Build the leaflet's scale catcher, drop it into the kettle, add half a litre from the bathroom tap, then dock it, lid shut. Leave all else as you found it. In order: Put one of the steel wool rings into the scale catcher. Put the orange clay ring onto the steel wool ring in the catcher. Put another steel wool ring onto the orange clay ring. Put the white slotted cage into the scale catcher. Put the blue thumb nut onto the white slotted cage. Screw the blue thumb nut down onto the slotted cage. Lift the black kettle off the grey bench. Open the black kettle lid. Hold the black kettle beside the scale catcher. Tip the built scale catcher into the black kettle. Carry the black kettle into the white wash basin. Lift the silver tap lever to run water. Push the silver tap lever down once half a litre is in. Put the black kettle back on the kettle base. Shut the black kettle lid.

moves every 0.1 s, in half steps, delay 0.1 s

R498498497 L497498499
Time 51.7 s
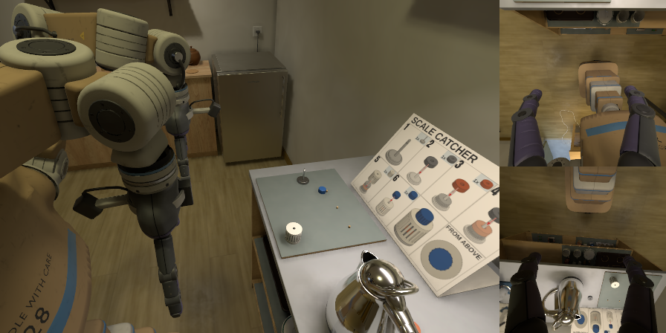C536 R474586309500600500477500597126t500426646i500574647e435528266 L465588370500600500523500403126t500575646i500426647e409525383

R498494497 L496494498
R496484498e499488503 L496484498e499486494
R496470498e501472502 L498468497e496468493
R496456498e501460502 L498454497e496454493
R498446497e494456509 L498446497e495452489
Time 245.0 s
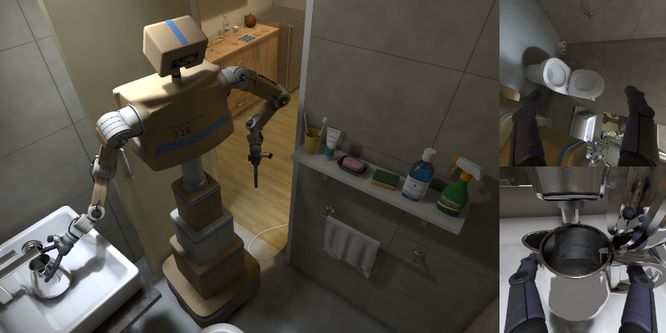C541 R275797432433543439433500574126t500426646i500574646e340724504 L498772534501537407501407463126t500575646i500426647e528704613

hold
hold
hold
hold
hold
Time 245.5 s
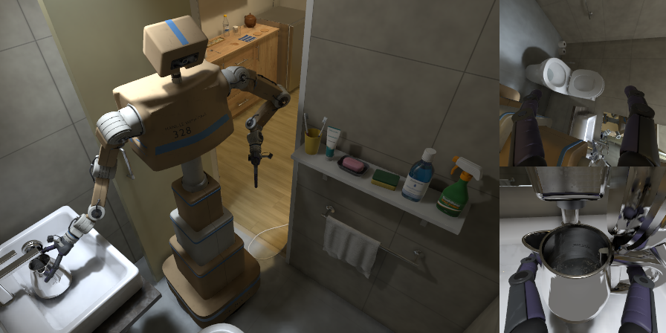C541 R275797432433543439433500574126t500426646i500574646e340724504 L498772534501537407501407463126t500575646i500426647e528704613

hold
hold
hold
hold
hold
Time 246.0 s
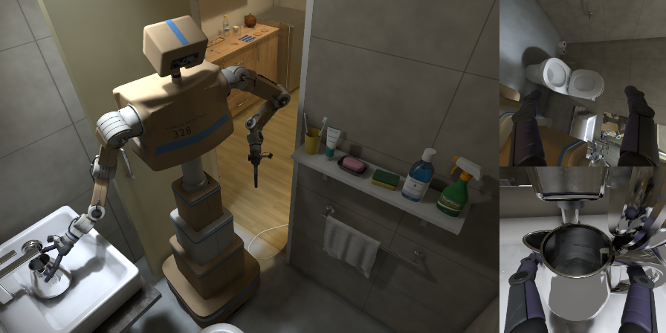C541 R275797432433543439433500574126t500426646i500574646e340724504 L498772534501537407501407463126t500575646i500426647e528704613

hold
hold
hold
hold
hold
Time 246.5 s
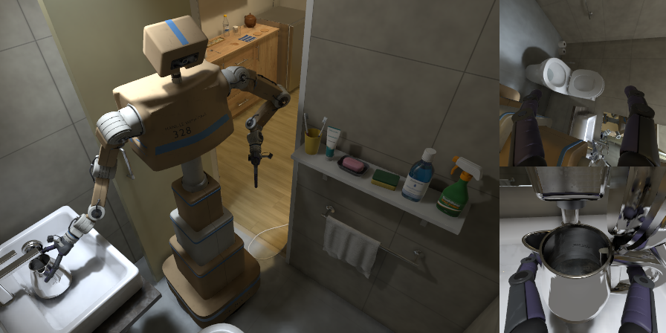C541 R275797432433543439433500574126t500426646i500574646e340724504 L498772534501537407501407463126t500575646i500426647e528704613

hold
hold
hold
hold
hold
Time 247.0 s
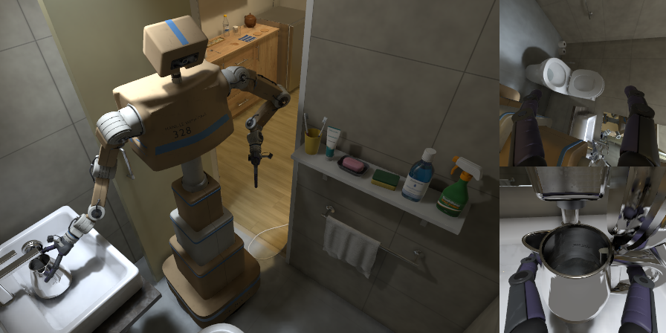C541 R275797432433543439433500574126t500426646i500574646e340724504 L498772534501537407501407463126t500575646i500426647e528704613

hold
hold
hold
hold
hold
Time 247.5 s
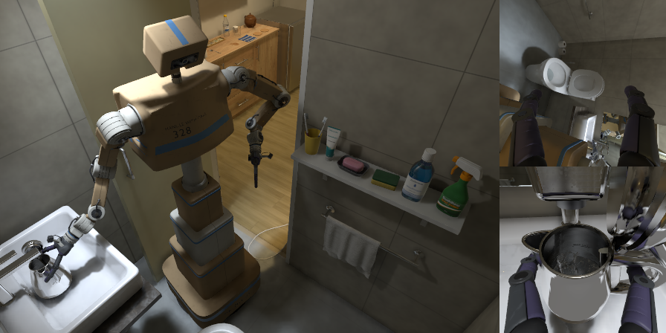C541 R275797432433543439433500574126t500426646i500574646e340724504 L498772534501537407501407463126t500575646i500426647e528704613

hold
hold
hold
hold
hold
